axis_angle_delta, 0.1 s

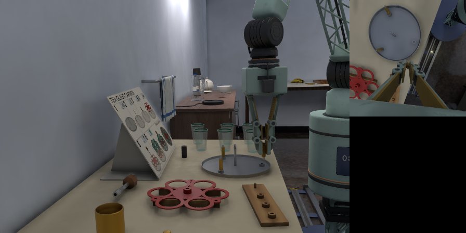R 513 -360 96, 2 0 -100, -19 98 0, 10. Camera 1535 -396 358, -96 -22 -16, -22 97 -4

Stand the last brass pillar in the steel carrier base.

position: -5.4 -0.2 0.1; rotation: 0.07 1.00 -0.02 1.2; gripper: 0.0
